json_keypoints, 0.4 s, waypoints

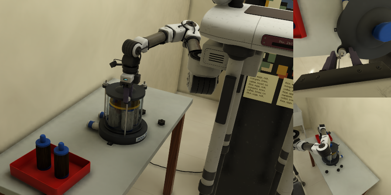R 541 32 241, 1 0 -100, 15 -99 0, 42. Base. Camera -6 1224 880, 32 -84 -43, -91 -40 9
{"arm": {"points": [540.1, 31.9, 361.1, 536.8, 62.4, 241.0, 546.0, 0.8, 241.3]}, "base": [0.0, 0.0, 0.000]}

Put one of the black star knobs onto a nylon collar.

{"arm": {"points": [532.4, 10.1, 398.9, 527.9, 46.5, 278.5, 539.1, -28.9, 279.4]}}
